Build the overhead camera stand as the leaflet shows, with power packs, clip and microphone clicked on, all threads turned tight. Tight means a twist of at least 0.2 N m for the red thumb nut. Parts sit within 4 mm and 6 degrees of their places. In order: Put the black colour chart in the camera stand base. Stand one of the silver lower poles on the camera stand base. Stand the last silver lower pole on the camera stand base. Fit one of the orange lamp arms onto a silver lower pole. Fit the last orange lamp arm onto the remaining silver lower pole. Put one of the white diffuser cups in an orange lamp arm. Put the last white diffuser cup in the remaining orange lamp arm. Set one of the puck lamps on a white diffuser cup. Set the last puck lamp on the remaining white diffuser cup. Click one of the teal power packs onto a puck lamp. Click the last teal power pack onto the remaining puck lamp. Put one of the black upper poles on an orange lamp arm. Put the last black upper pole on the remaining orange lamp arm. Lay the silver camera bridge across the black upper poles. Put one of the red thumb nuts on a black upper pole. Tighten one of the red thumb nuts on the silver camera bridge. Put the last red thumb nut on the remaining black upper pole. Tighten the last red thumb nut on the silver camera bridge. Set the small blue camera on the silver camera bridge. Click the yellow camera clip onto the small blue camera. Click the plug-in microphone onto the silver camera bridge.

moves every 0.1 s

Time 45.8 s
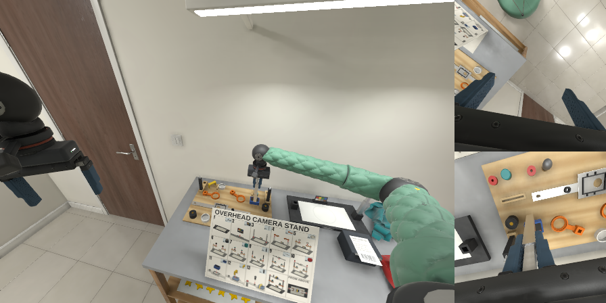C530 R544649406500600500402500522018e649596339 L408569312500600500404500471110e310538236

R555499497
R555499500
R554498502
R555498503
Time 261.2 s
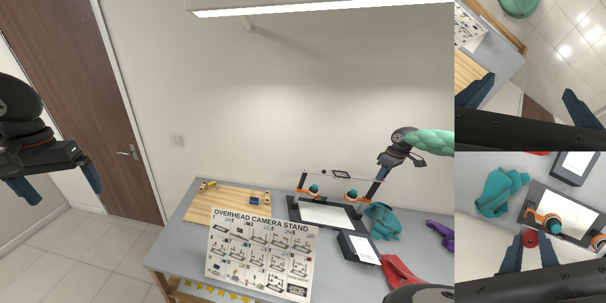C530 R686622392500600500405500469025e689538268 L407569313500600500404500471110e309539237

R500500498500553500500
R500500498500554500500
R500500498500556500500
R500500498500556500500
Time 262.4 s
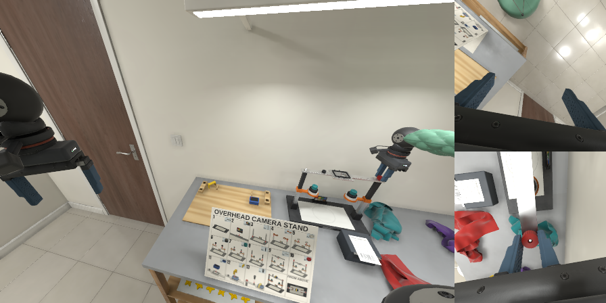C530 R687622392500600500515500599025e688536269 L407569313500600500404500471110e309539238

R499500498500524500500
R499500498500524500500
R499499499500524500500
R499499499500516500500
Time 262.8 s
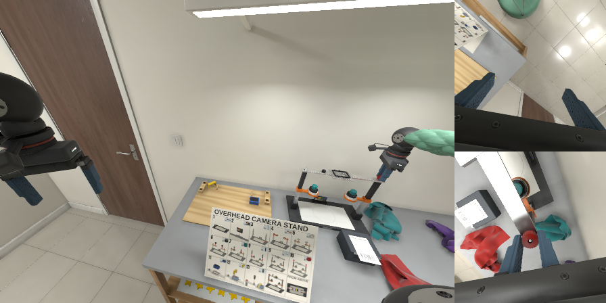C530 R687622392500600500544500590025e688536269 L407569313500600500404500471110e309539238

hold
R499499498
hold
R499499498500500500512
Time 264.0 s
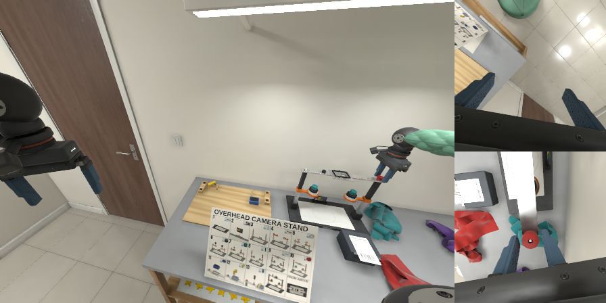C530 R686622392500600500500500600036e688536268 L407569313500600500404500471110e309539237

R499498499500471500500
R500498498500490500500
hold
R499498498500500500464
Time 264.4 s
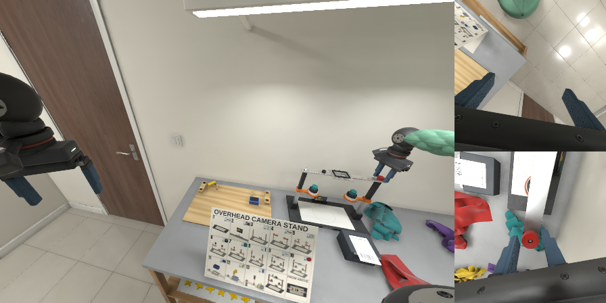C530 R687622392499600500484500599036e688536268 L407569313500600500404500471110e309539237

hold
hold
hold
hold
hold
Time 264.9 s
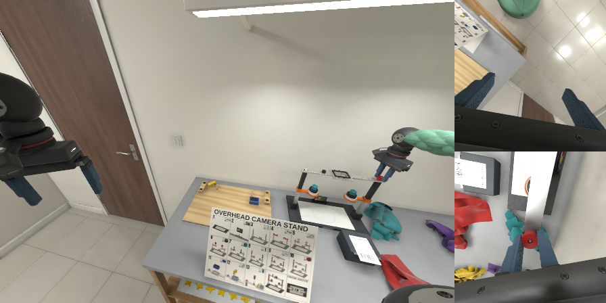C530 R686622392499600500483500599023e688536268 L407569313500600500404500471110e309539237

R499498499500511500500
R499498499500521499500e500507506
R499498499500526499500
R499498498500525500500
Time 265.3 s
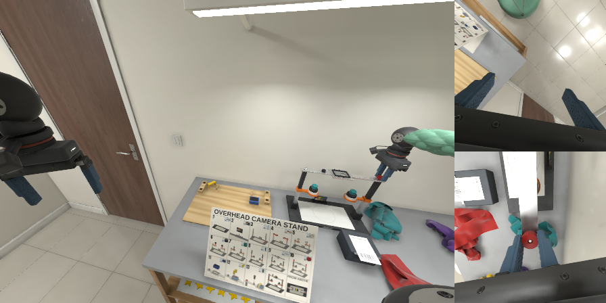C530 R686622392500600500511500599023e688536269 L407568313500600500404500471110e309539237

R499498498500519500500
R499498499500514500500
R499498499500511500500
R500498499500510500500
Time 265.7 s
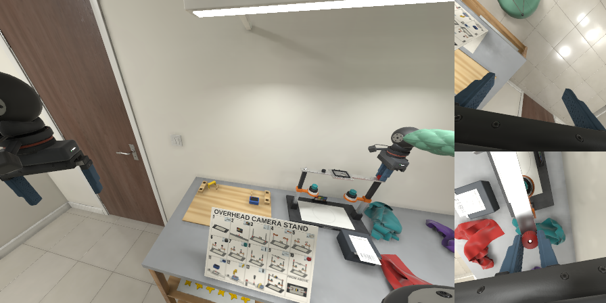C530 R686622392500600500529500596023e688536269 L407568313500600500404500471110e309539237

R500498498500510500500
R499498498500510500500
hold
R499498499
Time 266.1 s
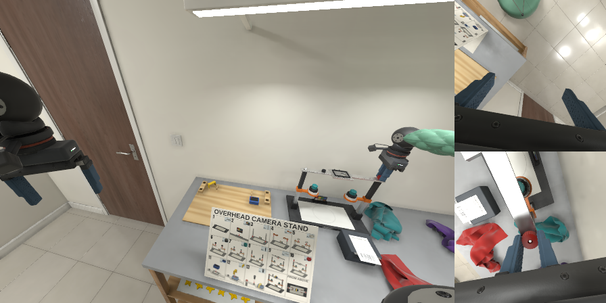C530 R686622392500600500537500593023e688536269 L407568313500600500404500471110e309539237

hold
hold
R499498499501500500500
R499498498501498500517
hold
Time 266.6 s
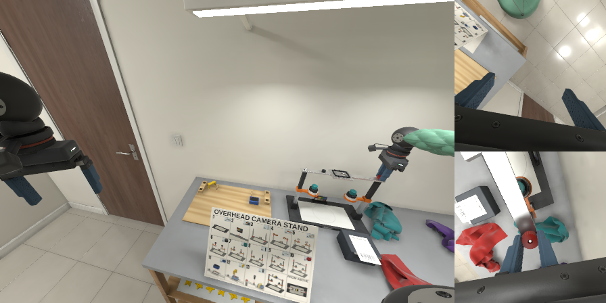C530 R686622392500600500536500593023e688535269 L407568313500600500404500471110e309539237

hold
R500498499500500500500
R500497499
R499491499
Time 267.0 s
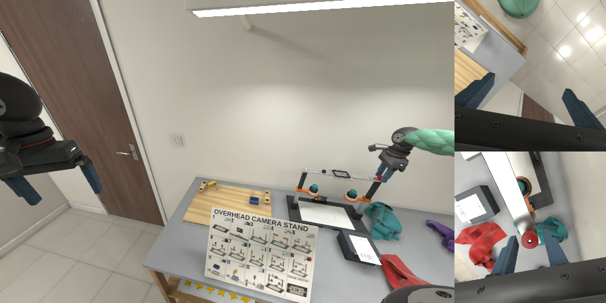C530 R687622392500600500535500593040e688536269 L407568313500600500404500471110e309539237

R498484498
R495478498
R489475498500500500510
R480477497500499500500
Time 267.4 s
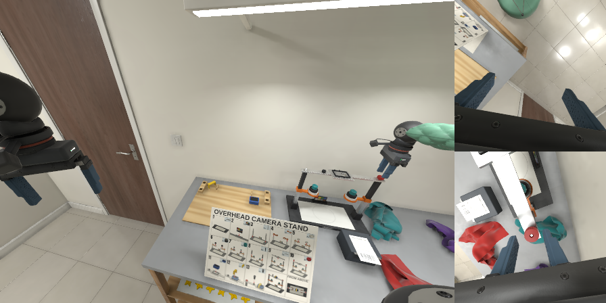C530 R684614392500600500535500594040e688534267 L407568313500600500404500471110e309539237

R470482496
R460488496500498500500e501508504
R453494496500497500500
R446499496500495500500
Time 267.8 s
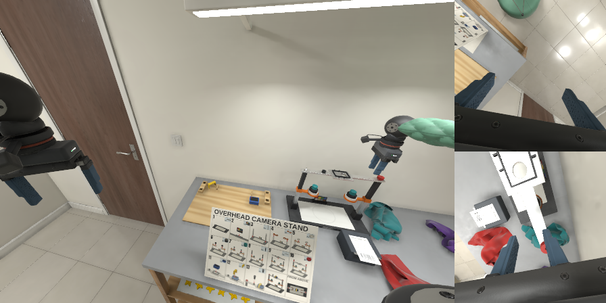C530 R669610391500600500533500595044e688535267 L407569313500600500404500471110e309539237

R444503494500494500500
R442506494500494500500
R444507494500494500500
R444508495500493500500
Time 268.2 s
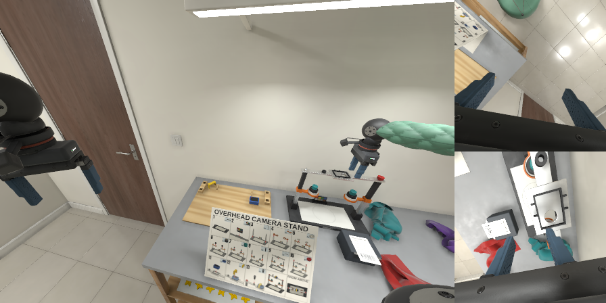C530 R646613389501600500524500597050e688538271 L407569313500600500404500471110e309539237

R444508495500493501500
R444509495500493501500
R443509495500494500500
R443509494500494500500
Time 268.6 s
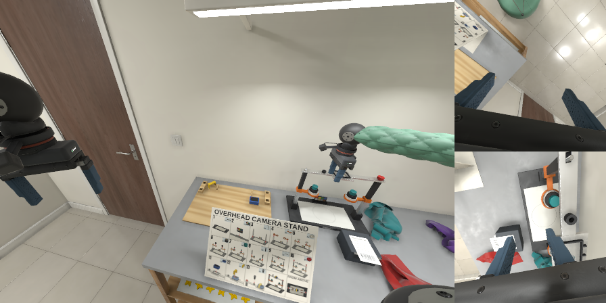C530 R622617388501600500515500599050e687545280 L407569313500600500404500471110e309539237

R443508494500493500500
R444508495500493501500
R443509495500493501500
R444509495500494500500
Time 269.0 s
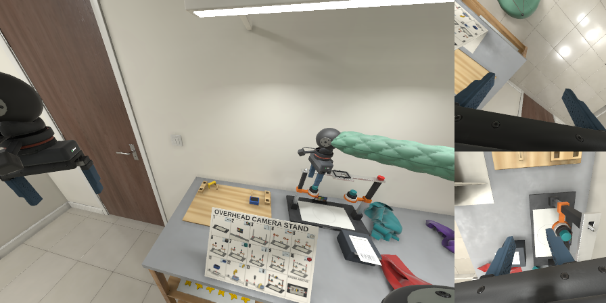C530 R599621386500600500505500600050e684558293 L407569313500600500404500471110e310539237

R442509494500494500500
R443509495500494500500e478542543
R445508495500493500500
R446509495501493500500
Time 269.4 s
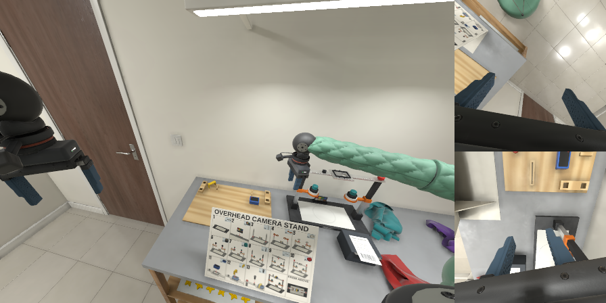C530 R575625384500600500495500600050e676574309 L408568313500600500404500471110e310538237

R449510494501494500500
R453512495500495500500
R457514496500495500500
R460518496500495501500
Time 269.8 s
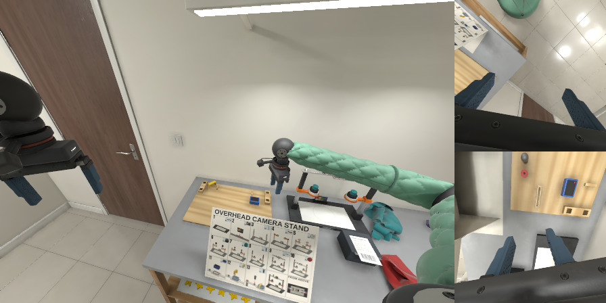C530 R555631383501600500487500599050e665588322 L408568313500600500404500471110e310538237

R464521495500495500500
R468524496500495500500
R470527497500495500500
R474531497500495500500
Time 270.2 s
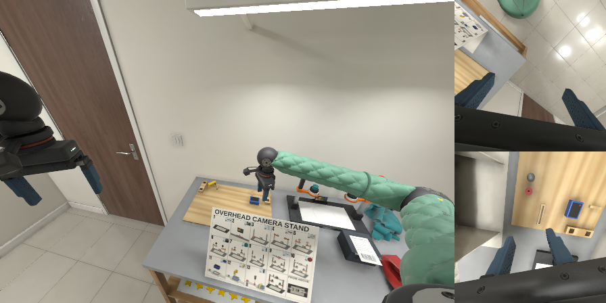C530 R541642382501600500480500598050e656599330 L408568312500600500404500471110e310538237

R476534497501495500500
R479540497501495501500e481523508
R482544498500495501500e483522506
R486546498500495500500
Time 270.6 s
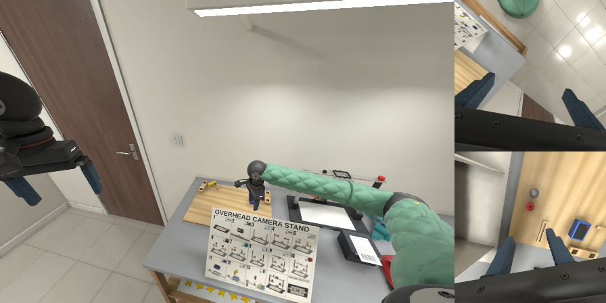C530 R532658381500600500473500596050e649608333 L408568312500600500404500471110e310538237

R489548497500495500500
R492546498
R495543499501498500500
R497535499
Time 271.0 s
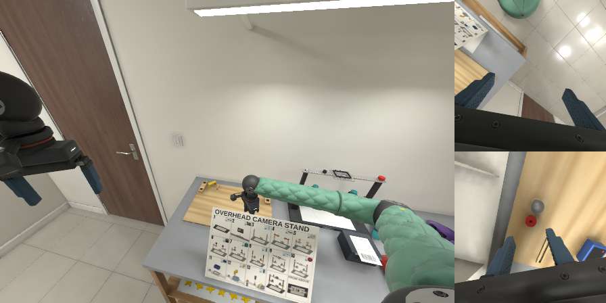C530 R528678381500600500468500595050e645617332 L408568312500600500404500471110e310538237

R499528499501499500500
R500518498e495506501
R500510499
R500504500
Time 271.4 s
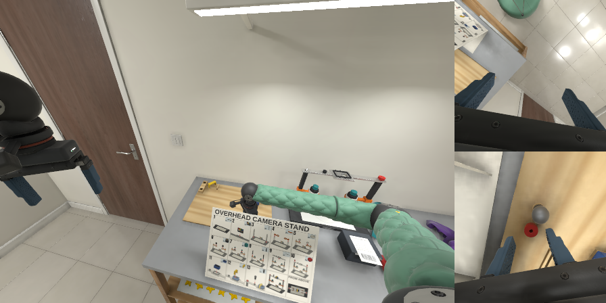C530 R528687381501600501467500594050e644619331 L408568312500600500404500471110e310538237

hold
hold
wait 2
R501498499
R502499499
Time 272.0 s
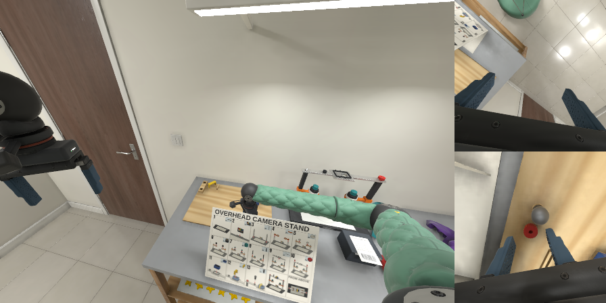C530 R528688381501600501467500594050e644620331 L408568312500600500404500471110e310538237

hold
hold
hold
R500503500500501500500
R500508500499502501500
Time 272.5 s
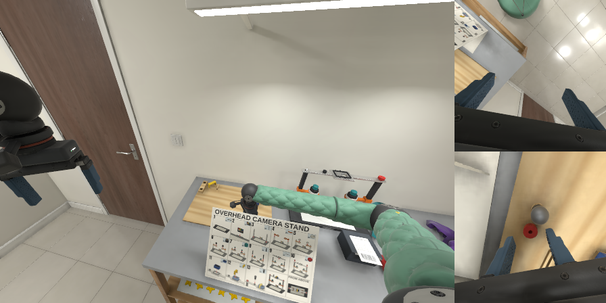C530 R528689381500600500468500595050e644620331 L408568312500600500404500471110e310538237

R500513500
R500514499500501500500
R500512499
R500507499
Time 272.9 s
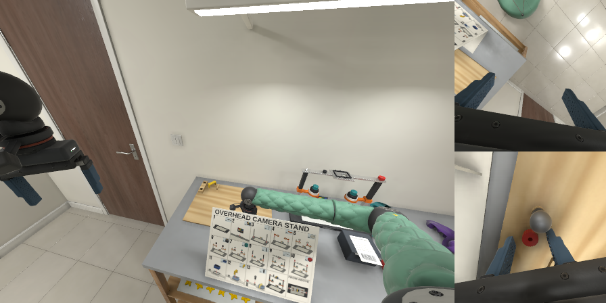C530 R528695381500600500469500595050e643622330 L408568312500600500404500471110e310538237

R500503500
R500501499
R501500499
R501499499500500500460
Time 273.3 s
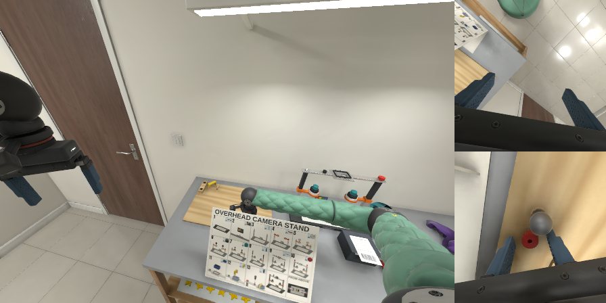C530 R528696381500600500469500595050e643623330 L408568312500600500404500471110e310538237

R501499499500500500460
R500499499500500500460
R500499499500500500471
hold
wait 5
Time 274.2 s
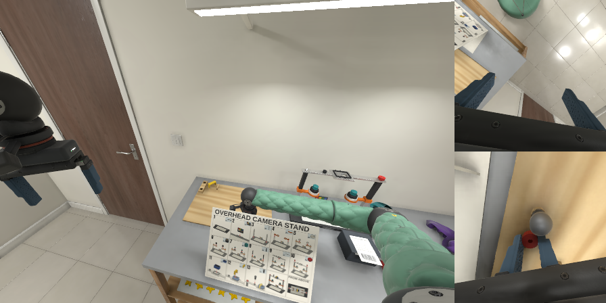C530 R528696381500600500469500595023e642623330 L408568312500600500404500471110e310538237

R501492499
R501483499
R502470500500499500500
R503458500500496500500e503484508
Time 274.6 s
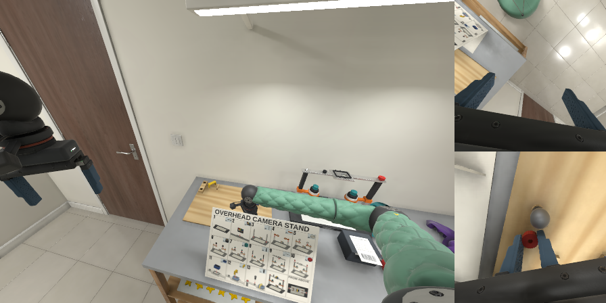C530 R528690381500600500469500595023e644621330 L408568312500600500404500471110e310538237

R506450502500492500500e506478509
R508449502500489500500e507478508
R512448503500487500500e509476506
R515450505500486500500
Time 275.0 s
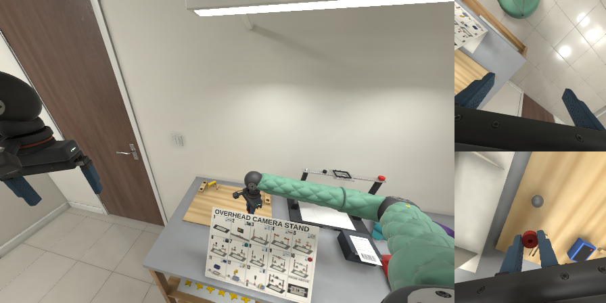C530 R532669382500600500455500589023e648610333 L408568312500600500404500471110e310538237

R520452507499486501500
R524453508499486500500
R528456509500486500500
R529462510500486500500
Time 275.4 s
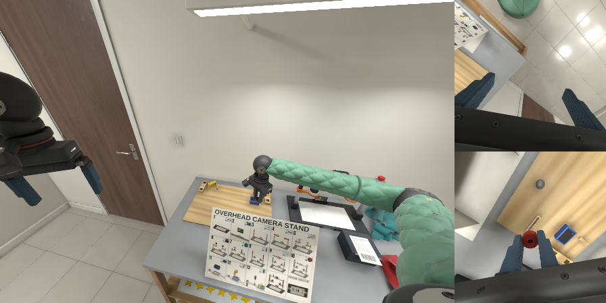C530 R541650386499600500438499578023e655599331 L408568312500600500404500471110e310538237

R532467510500487500500
R534470511500488500500
R538472513500487500500
R543473515500485500500
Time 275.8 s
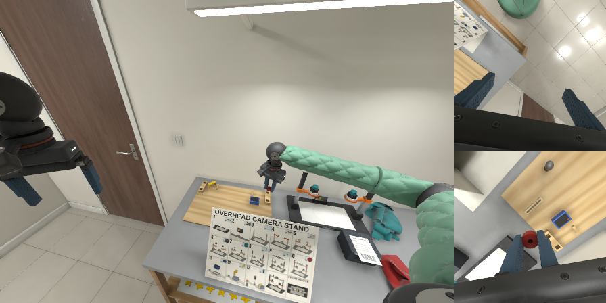C530 R556637391499600500424499565023e664589325 L408568312500600500404500471110e310538237

R545474516500485500500
R547475516500485500500
R547475516501485500500
R548475516501485500500
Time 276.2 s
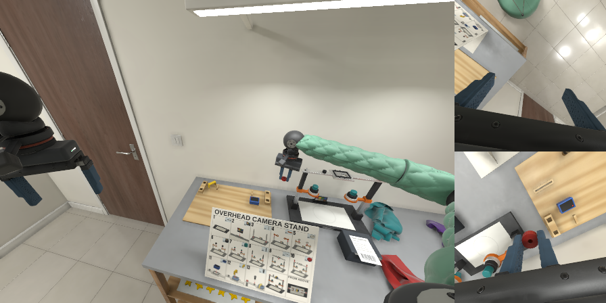C530 R575627399499600500411499546023e672579316 L408568312500600500404500471110e310538237

R548475516501485500500
R547476516500485500500
R542480514500488500500
R538483513500492500500
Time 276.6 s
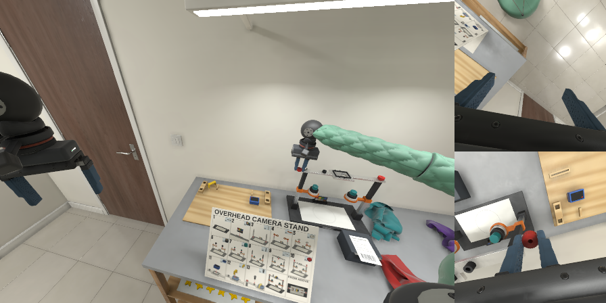C530 R595618406498600500404498527023e677571309 L408568313500600500404500471110e310539237

R531488511501496499500
R525493508501498499500
R514499504
R505503501
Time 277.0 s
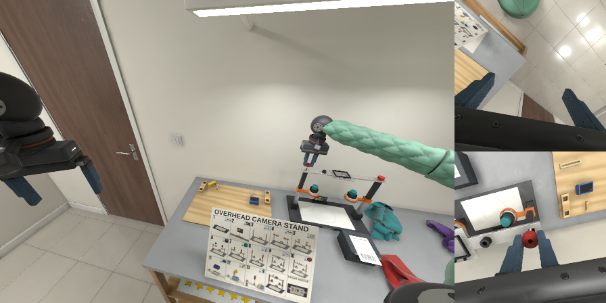C530 R605615410498600500403498523023e678568306 L408568313500600500404500471110e310539237

hold
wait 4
R499498498
hold
R499498498
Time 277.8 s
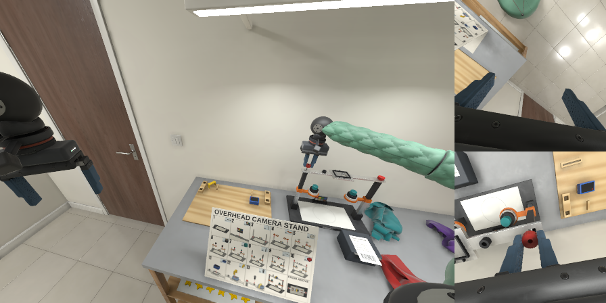C530 R605616410498600500403498523023e678569305 L408568313500600500404500471110e310539237

hold
R499498498
hold
R499498498500487500500
R499498498500466500500e497502506
R499498498501450500500
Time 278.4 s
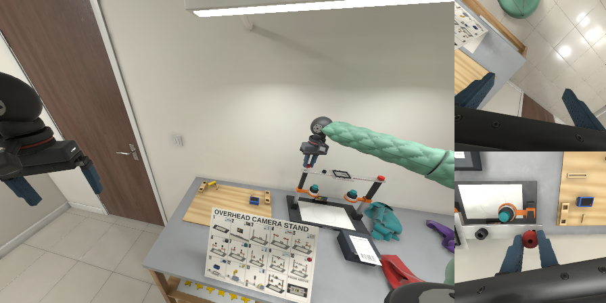C530 R605617410498600500400498490023e678568306 L408569313500600500404500471110e310539237

R499498499501445500500
R499499498501445500500
R500499498501444500500
R500499498501443500500
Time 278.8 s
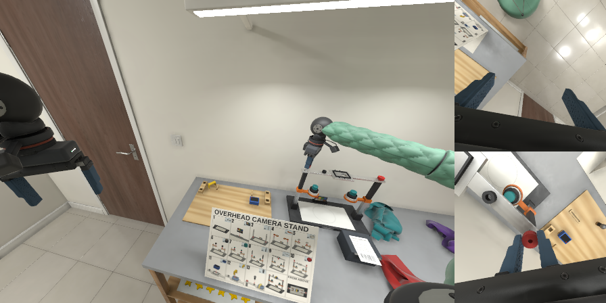C530 R605617410498600500431499428023e678568305 L408569313500600500404500471110e310539237

R499499498502444500500
R499498498502443500500
R499498499502443500500
R499498499501443500500
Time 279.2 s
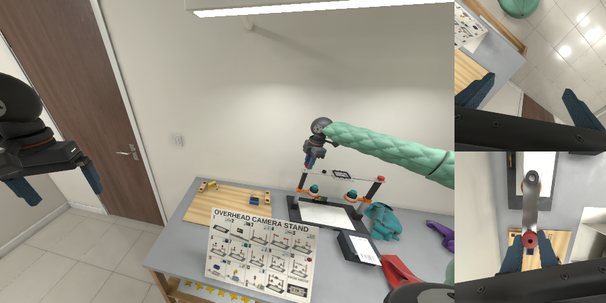C530 R605617410498600500517501401023e678568305 L408569313500600500404500471110e310539237

R499499498501444500500
R499499498502445500500e497502506
R499499498502444500500
R499498499502443500500
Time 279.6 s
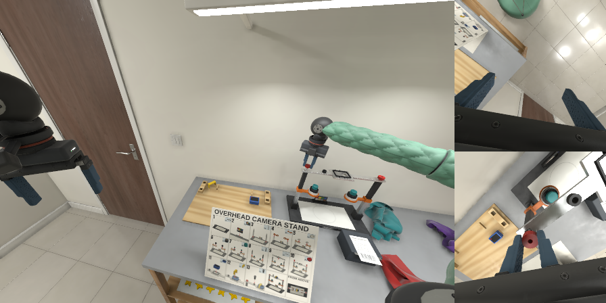C530 R605617410498600500584502445023e679568305 L408568313500600500404500471110e310538237

R499499498502444500500
R500499498501457500500
R500500498501478500500
R499500499
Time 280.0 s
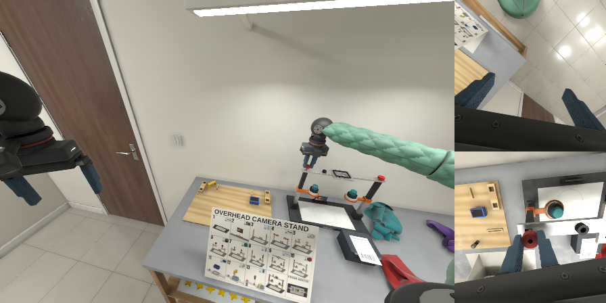C530 R605618410497600501600503492023e679568305 L408568313500600500404500471110e310538237

R499500499
R499501498
R499502498
R499502498
